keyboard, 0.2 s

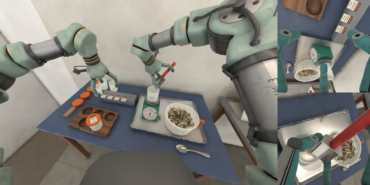R 131 292 500, 52 78 35, 55 1 -84, 88, tips 0 -11 147, 67 40 145, -53 42 145. L -180 300 402, 7 98 16, -60 -9 80, 96, tips 0 56 146, 48 -28 146, -49 -28 146. Base. Head 0 40. Camera 1369, 0 65 76, 100 0 0

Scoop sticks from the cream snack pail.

R> d4 r27 s5 e1 x15
